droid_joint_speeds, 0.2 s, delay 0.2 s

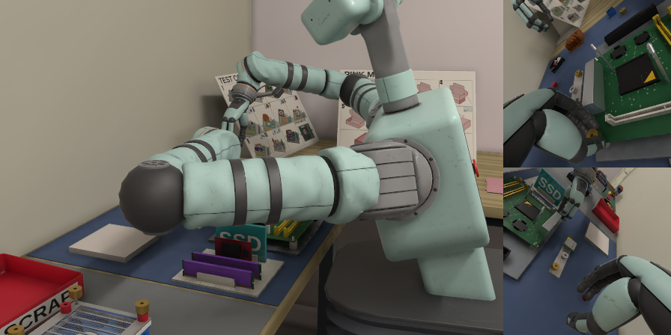R joints 66 90 -31 106 144 -85 -11, 508 -281 131, 0 0 -100, 34 94 0, 25, tips 12 20 104, 20 58 106, 5 58 106. L joints 95 57 -71 126 89 -64 49, 445 7 39, -1 -1 -100, -43 90 0, 8, tips 15 -29 104, 20 -49 105, 5 -50 104. Torso joints 116. Base. Camera 82 979 449, 28 -92 -27, -96 -29 0

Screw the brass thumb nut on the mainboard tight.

[0.00, 0.00, 0.00, 0.00, 0.00, 0.00, 0.00, 0.68, 0.000, 0.000, 0.000, 0.000, 0.000, 0.000, 0.000, 0.000, 0.000, 0.00, 0.00, 0.00, 0.00, 0.00, 0.00, 0.01, 0.87, 0.010, 0.028, 0.007, 0.002, -0.021, 0.006, 0.000, -0.015, 0.005, 0.000, 0.000, 0.000, 0.00]
